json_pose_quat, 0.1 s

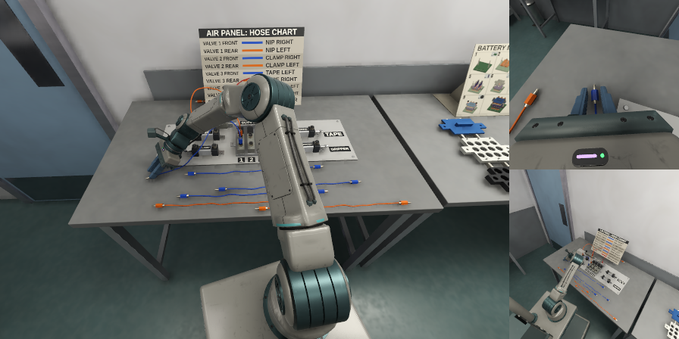R 595 326 28, -12 75 -65, 99 16 0, 23. Base. Camera -3 127 655, 61 -19 -77, -30 -96 0
{"arm": {"position": [0.595, 0.326, 0.028], "rotation": [0.318, -0.590, -0.692, -0.269], "gripper": 0.023}, "base": [0.000, 0.000, 0.000]}

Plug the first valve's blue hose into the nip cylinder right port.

{"arm": {"position": [0.594, 0.325, 0.015]}}
